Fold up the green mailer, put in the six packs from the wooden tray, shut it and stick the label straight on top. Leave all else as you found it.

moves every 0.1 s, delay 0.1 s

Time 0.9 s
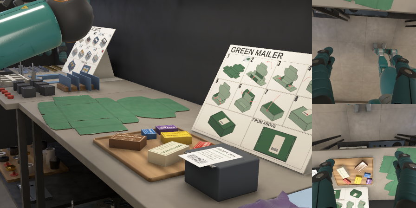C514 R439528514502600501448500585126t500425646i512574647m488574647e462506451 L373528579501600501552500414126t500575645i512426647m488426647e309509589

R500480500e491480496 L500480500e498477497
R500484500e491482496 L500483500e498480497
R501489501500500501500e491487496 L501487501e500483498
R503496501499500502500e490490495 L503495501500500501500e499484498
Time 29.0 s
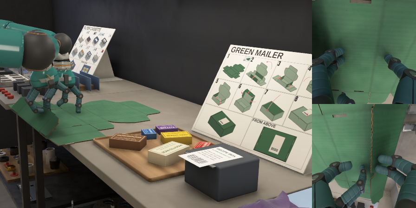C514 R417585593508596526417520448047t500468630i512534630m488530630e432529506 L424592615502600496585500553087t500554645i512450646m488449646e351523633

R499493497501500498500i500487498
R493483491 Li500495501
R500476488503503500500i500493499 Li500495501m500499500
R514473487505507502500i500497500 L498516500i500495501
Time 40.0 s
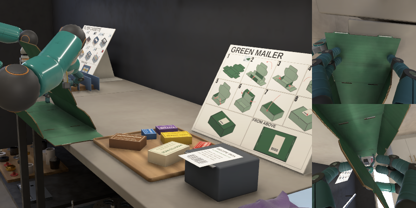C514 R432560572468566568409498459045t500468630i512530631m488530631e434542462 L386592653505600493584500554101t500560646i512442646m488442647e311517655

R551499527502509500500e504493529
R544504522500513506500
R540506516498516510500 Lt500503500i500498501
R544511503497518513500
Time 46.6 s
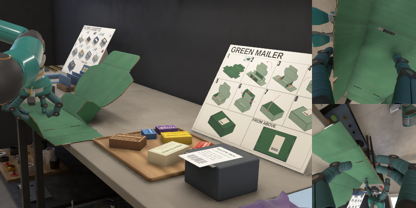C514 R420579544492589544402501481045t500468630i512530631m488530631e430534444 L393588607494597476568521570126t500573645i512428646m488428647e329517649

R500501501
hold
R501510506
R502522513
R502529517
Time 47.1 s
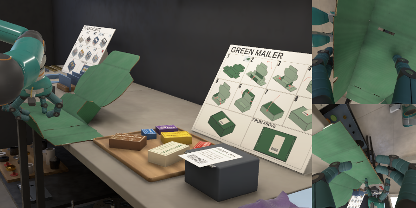C514 R420580545492589544402501480045t500468630i512530631m488530631e431536445 L393588607494597476568521570126t500573646i512428646m488428647e329517648

R503529518
R514520516499503502500
R528507514498508504500
R532498517495516508500
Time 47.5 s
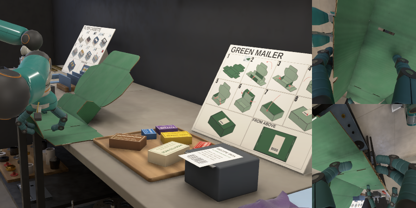C514 R423591552491590544402499482045t500468630i512530631m488531631e431544452 L393588607494597476568521570126t500573646i512428646m488428647e329517649

R528495522492523513500
R514494529491526515500m500498500
R498493533491526514500 Lt500491502
R488494528491523511500
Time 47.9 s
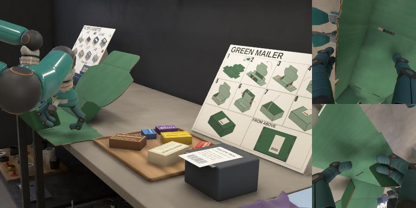C514 R433590561488592538403481513046t500468630i512530631m488531631e434544465 L393588607494597476568521570126t500573646i512428646m488428647e329517648

R484498519492517508500
R483500513494514507500
R484501511495512506500
R489501508496508504500 Lt500491503
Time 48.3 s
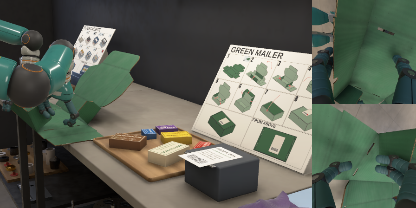C514 R427588570484594531414471543045t500468630i512530631m488530631e434544478 L393588607494597476568521570126t500573645i512428646m488428647e329517648

R496501503m500501500
R507494491i500501500 Lt500491504
R518485477e505487477
R524474469e506480470
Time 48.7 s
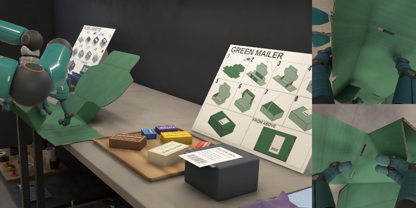C514 R424588572483594529419470550045t500468630i512530631m488530631e434544480 L393588607494597476568522570126t500573645i512428646m488428647e329517648

R525464466
R517474469501495493500
R507495474502488483500
R501509477502483476500
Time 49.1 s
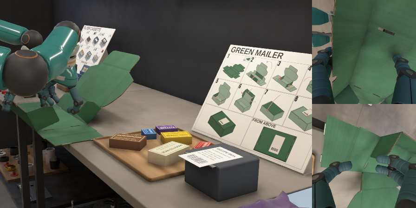C514 R434575557486594530416473547045t500468630i512531631m488531631e436535466 L393588607494597476568521570126t500573646i512428646m488428647e329517648

R500513478502482474500
R500514477502482474500
R500514477502482474500
R500514477503481474500 Lt500492503
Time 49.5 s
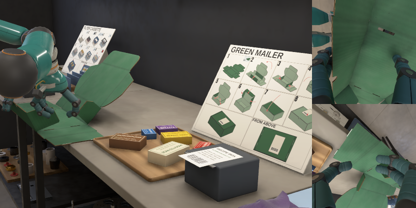C514 R435579547511594532403503526046t500468630i512531631m488531631e434534453 L393588607494597476568521570126t500573646i512428646m488428647e329517648

R500515477503481474500
R500515477502482474500
R500514477502482475500
R500517485502487482500
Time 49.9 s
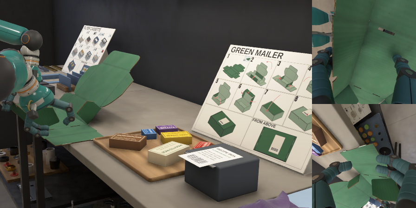C514 R435585536540581544411546496046t500468630i512531631m488531631e428533437 L393588607494597476568521570126t500573646i512428646m488428647e329517648

R501522495
R503526501 Lt500492502
R504526502
R502518501500500500500
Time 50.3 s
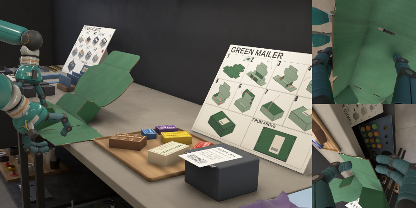C514 R435594532547573550421559487046t500468630i512531631m488531631e423537431 L393588607494597476568521570126t500573646i512428646m488428647e329517648

hold
R500502500
hold
hold
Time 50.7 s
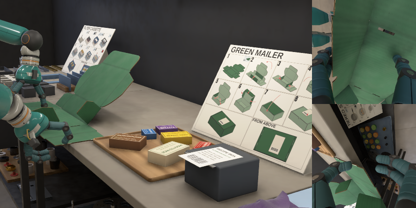C514 R436599532547573550421560487046t500468630i512531631m488531631e422540431 L393588607494597476568521570126t500573645i512428646m488428647e329517648

hold
R509500506
R517500511
R520501513 Lt500492503
R519498512
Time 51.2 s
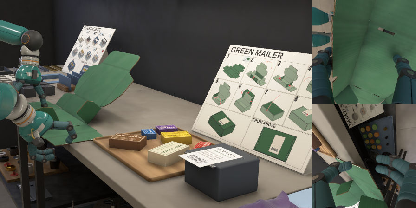C514 R439599534547573550421559487046t500468630i512531631m488531631e423540433 L393588607494597476568522570126t500573645i512428646m488428647e329517648

R513485507502499503500
R506471503504497505500
R502465505505495505500 Lt500492503
R501466509505494505500
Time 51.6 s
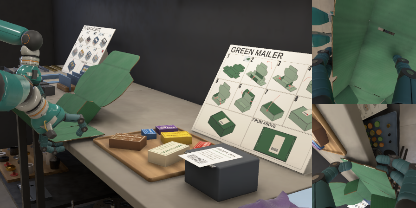C514 R445592538543573553419557488046t500468630i512531631m488531631e425535433 L393588607494597476568521570126t500573645i512428646m488428647e329517648

R500467513506493505500
R498469516506492507500
R496472520504492510500m500498499
R494475524502493514500 L497510499496499505500
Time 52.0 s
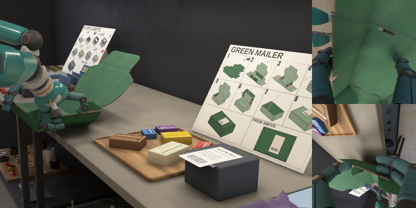C514 R444578543531571563416551483046t500468630i512531631m488532631e426524432 L393588607494597476568522570126t500574645i512428646m488428647e329517648

R491479528499495517500 L499510497496494505500
R488483530494498518500 L501510495496490505500
R486488532493499517500m500499500 L502510494495488505500
R487493532494499517500 L502510494495487504500m500501500
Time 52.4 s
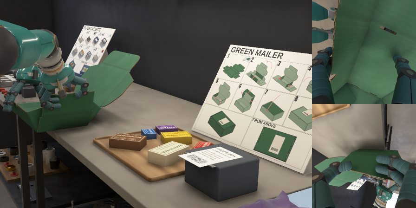C514 R439568554509577563408530476045t500468630i512531631m488530630e431521443 L394588606496597476562522575126t500574645i512428646m488427647e329517648

R495501527497501520500 L502510494496487504500
R505506521500504522500 L502510495496487505500
R512510517502507523500 L502510496496488505500e504504498
R514512517504508523500 L502510496496488504500m500502501
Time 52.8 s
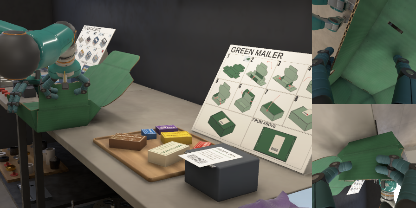C514 R436567566486579560403501477045t500468630i512531631m488530630e436526457 L397588604501597475548522585126t500575645i512428646m488427646e330517648

R514513517504508523500 L502510496495488504500t500490504
R514513516503508524500 L501510496495489504500
R515512516503508524500 L499510497495492504500
R514512515503508521500
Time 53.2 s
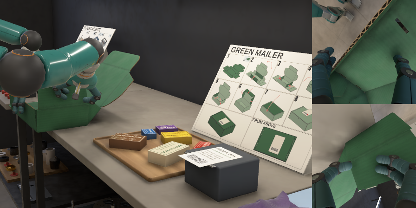C514 R442572573466567566407466487045t500468630i512531631m488530630e436536464 L400588603505597475534522591126t500575645i512428646m488428647e331516648

R508508509502505513500m500500501
Lt500489504
R500500501500501500500m500501501
R500501501 Lt500488504
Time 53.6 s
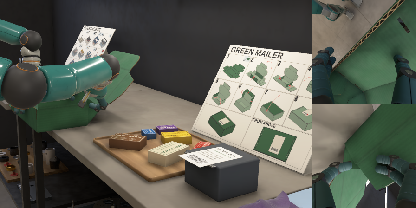C514 R446574577458556571415448491045t500468630i512531631m488530631e435543469 L400588603505597475532522592126t500575645i512428646m488428647e331516648

hold
Rt500496505i500505505m500506505 Lm500501500
Rt500486513i500518514m500519514
Rt500472516i500533516m500534516
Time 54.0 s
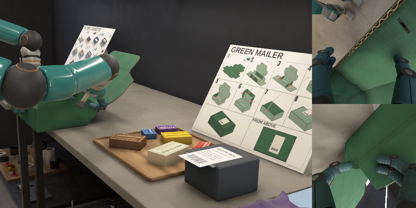C514 R446574577459557571415448492047t500467631i512532632m488531632e435543469 L400588603505597475532522592126t500575645i512428646m488428647e331516648

Rt500465510i500535509m500537509
Rt500474503m500525502 Lt500488503
Rt500485498i500510499
Rt500494499i500503500m500506499
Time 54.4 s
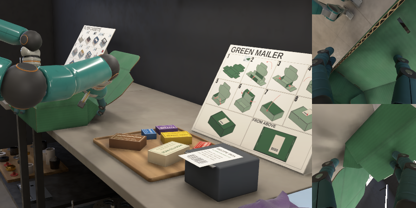C514 R446574576459557571415448492122t500431647i512571647m488570647e435543469 L400588603505597475532522592126t500575645i512428646m488428646e331516648

Lt500487504
R501501502500500500500t500501500i500499500
R504503508502501503500t500501500i500499500
R508505514504501505500t500499500i500501500e498507514
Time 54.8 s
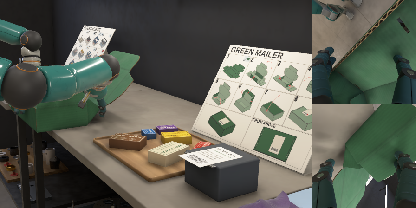C514 R446575577458556572415448491126t500426646i512573647m488576646e435543469 L400588603505597475532522592126t500575645i512428646m488428646e331516648

R510508516505501506500t500499500i500501500e498510518 Lt500486504
R509507517506501506500m500497502e496511521
R503506516507496505500 Lm500501501
R496503514509489504500m500496502 Lt500486505
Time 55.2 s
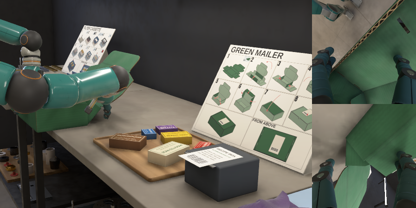C514 R449577583453545576421441486126t500425646i512577645m488577646e433547477 L400588603505597475532522592126t500574645i512428646m488428646e331517648

R493504514510487503500i500496502m500496501 Lt500486505m500501501
R491503512509488502500i500496502
R486502504506493498500 Lm500502501
R482500496504499494500i500496501m500501499 Lt500486504
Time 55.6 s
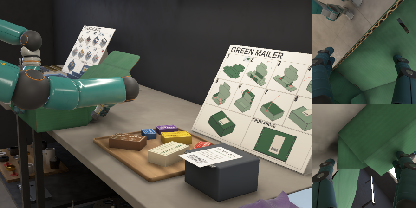C514 R446577588438532571428441463126t500425646i512575646m488572647e430549493 L400588603505597475532522592126t500574645i512428646m488427646e331516648

R480500490503503492500 Lt500486504m500503501
R479499490502503492500e502508459
R479499490502503492500t500501500m500501500e501504464 Lm500504501
R479500491502503492500e499503467
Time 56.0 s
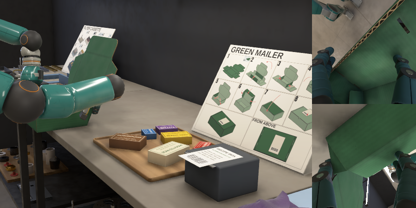C514 R438576584443535574421450463126t500424645i512573646m488573646e431553479 L400588603505597475532522592126t500574645i512428646m488427646e331516648

R482506496501505486500i500498501e499500471
R486512501499506481500t500502501e501494476
R490513502496504481500t500503501 Lm500502501
R494512501493501484500t500504502
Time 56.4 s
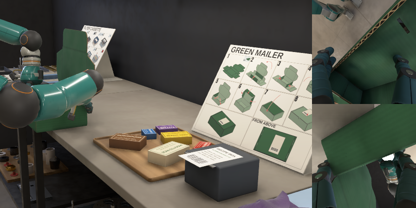C514 R432578583458546578410468470126t500422644i512574646m488574647e431553467 L400588603505597475532522592126t500574645i512428646m488428647e331516648

R496509500495500490500
R497506500t500505503
Rt500506503
Rt500507503i500497502
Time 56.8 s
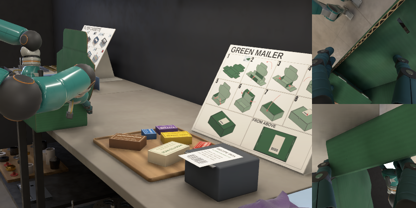C514 R432580583464554576407477472126t500422644i512574646m488574647e432548466 L400588603505597475532522592126t500574645i512428646m488428646e331516648

R497504500498500499500t500508503
R499503498490503497500
R501503496482507494500t500507503
R504502496479509493500
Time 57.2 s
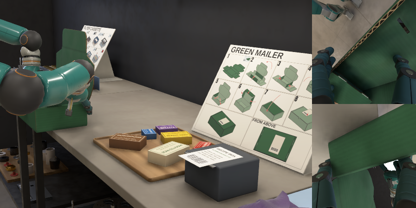C514 R432581582468562571405477477126t500425645i512575647m488574647e434545467 L400588603505597475532522592126t500574645i512428646m488428646e331516648

R505501496480510494500t500503501i500494501m500497500 Lm500503502
R504501497486508496500t500506502i500492503m500495502
R502501498492504497500t500512503i500486504m500490503 Lm500504501
R499501499495502498500t500521504i500479506m500483504
